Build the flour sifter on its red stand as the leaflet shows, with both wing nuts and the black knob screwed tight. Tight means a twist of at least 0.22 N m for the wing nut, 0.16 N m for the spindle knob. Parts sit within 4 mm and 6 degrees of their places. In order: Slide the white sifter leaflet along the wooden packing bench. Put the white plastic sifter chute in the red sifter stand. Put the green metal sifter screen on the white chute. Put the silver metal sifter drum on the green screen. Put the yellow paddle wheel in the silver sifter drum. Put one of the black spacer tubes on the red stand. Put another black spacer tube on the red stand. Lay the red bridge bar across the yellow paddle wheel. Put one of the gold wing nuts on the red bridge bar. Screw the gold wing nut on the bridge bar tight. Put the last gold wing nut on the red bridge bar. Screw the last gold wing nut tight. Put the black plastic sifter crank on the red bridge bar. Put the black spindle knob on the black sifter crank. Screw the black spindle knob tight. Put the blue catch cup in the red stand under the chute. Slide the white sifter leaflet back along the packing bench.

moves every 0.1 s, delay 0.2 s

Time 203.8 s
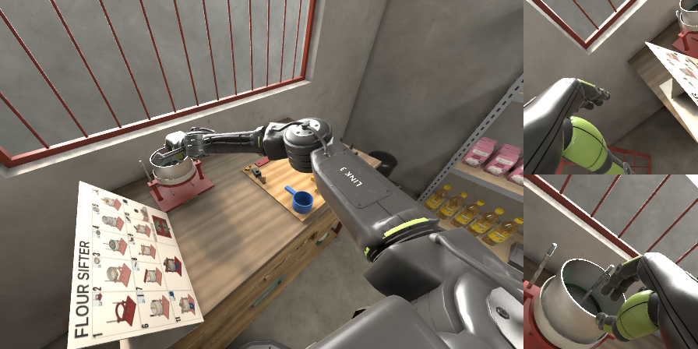C543 R424604389469589532441455567022t515529625i524565625m507566625r490540566l479539560e524555330 L384557271500600501557501418096t515512623i521394624m504394625r487393622l472396602e369554196 E475542

R513499501499501499500t500493500i500507501m500507500
R525499502498502498500
R536499504498503498500
R541501504497503498500
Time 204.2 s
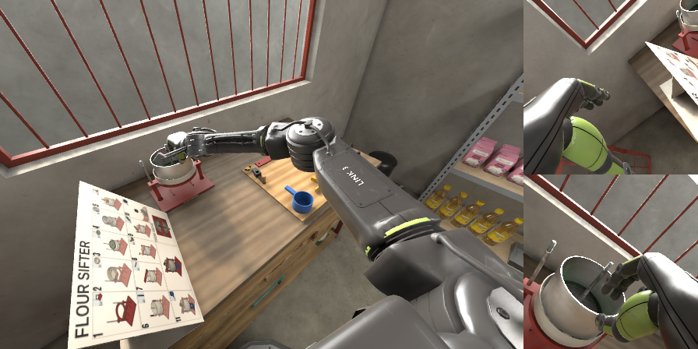C543 R429604389471590531441457569032t515524625i524570626m507571625r490540566l479539560e528554331 L384558271500600501557500418096t515512623i521394624m504394625r487393622l472396602e370554196 E475542

R548504506496503498500e536493505
R551505506496504497500e538493503
R550505505496504497500e537494501
R547505505496504498500e532495500
